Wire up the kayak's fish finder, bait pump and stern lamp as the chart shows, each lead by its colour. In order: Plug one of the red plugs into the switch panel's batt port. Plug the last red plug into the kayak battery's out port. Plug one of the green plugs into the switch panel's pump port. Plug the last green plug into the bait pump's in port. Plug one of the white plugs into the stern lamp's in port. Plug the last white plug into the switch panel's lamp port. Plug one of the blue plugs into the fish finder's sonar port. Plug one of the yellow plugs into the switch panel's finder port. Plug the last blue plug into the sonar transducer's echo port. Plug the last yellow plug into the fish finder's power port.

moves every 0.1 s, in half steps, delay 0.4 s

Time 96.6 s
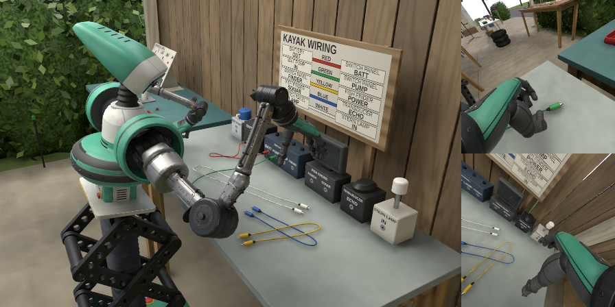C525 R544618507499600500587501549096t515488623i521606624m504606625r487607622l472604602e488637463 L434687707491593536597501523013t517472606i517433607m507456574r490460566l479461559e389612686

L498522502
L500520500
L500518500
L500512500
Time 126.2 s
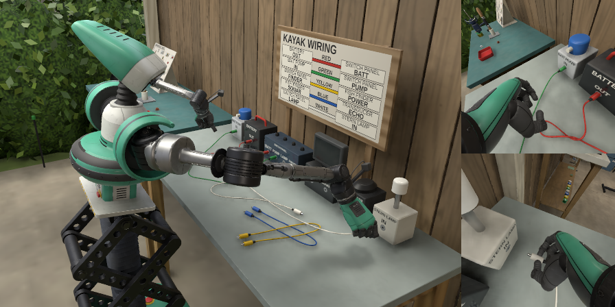C525 R600687515522592533547520414001t518535606i519557607m506544563r490543556l478542551e506611481 L478669690539592503530490405013t517473606i517433608m507457574r490460566l479461560e387604686

R527504513498500502500
R520500509
R516498509
R514500509500502498500
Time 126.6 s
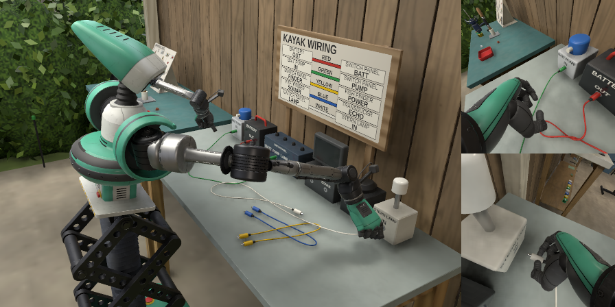C525 R606690518517594531547520414001t518535606i519557607m506544563r490543556l478542551e511614491 L478669690539592503530490405013t517473606i517433608m507457574r490460566l479461560e387604686

R514500507500504500500
R514500509500506500500
R515500511498508500500
R517500513500508500500
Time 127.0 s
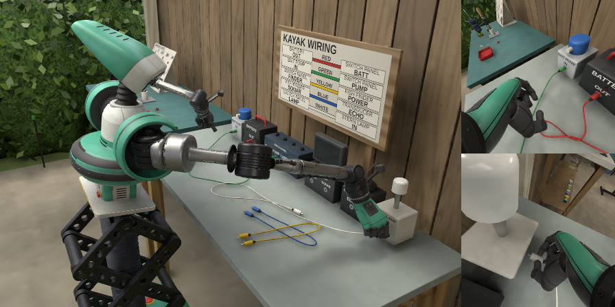C525 R610691520516594530546520414001t518535606i519557607m506544563r490543556l478542551e513616499 L478669690539592503530490405013t517473606i517433608m507457574r490460566l479461560e387604686

R517500513
R515502511
R510500510500500500500
hold
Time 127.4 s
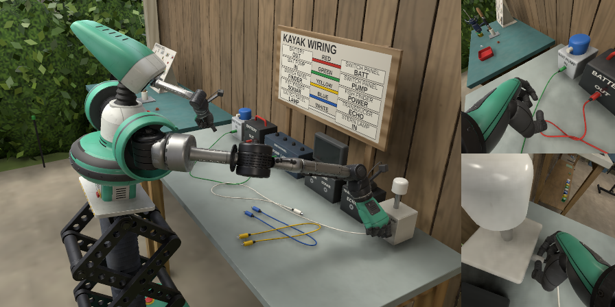C525 R612691521517594529544520412001t516535605i518557607m506544563r490543556l478542551e514619505 L478669689539592503530490405013t517473606i517433608m507457574r490460566l479461560e387604686

hold
hold
R506500506500496500500
R502500502500492498500
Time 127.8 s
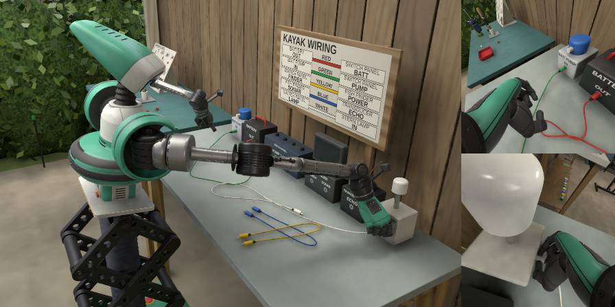C525 R614691522517594529541520411001t515535605i518557607m506544563r490543556l478542551e515621510 L477669689539592503530490405013t517473606i517433608m507457574r490460566l479461560e387604686

R496500498500490498500
R494500498502492500500
R494500498
R496498500500498500500
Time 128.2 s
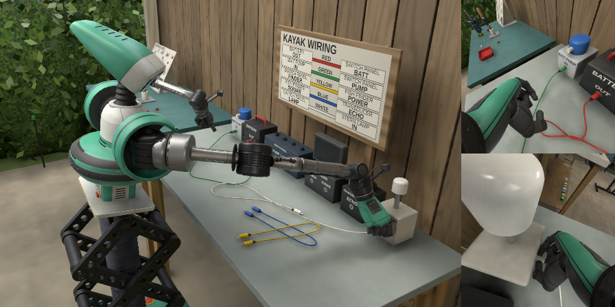C525 R614691522517594529541520411001t515535605i518557607m506544563r490543556l478542551e515621510 L477669689539592503530490405013t517473606i517433608m507457574r490460566l479461560e387604685

hold
R498498500
hold
Rt501511494i502489494 L502500496500502500500
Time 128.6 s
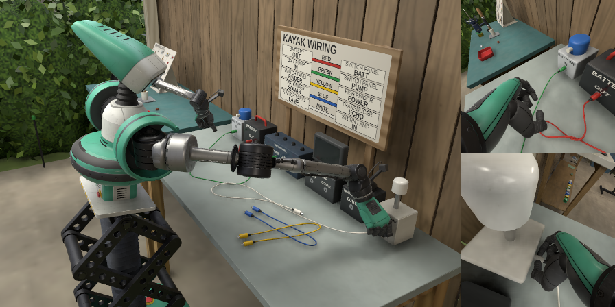C525 R613691522517594530545520413001t517535605i519557607m506544563r490543556l478542551e514618504 L478669690539592503530490405013t517473606i517433608m507457574r490460566l479461560e387604686

Rt499500500i500499500 L506500490500506500500
R500500500t500499500i500501500 L517504471500518500500
R500500500t500498500i500501500 L531508446502532500500
R500494500t500498499i500501499 L546514422504546502500
R498484498t500497499i500502499 L558518407506556500500e548490496
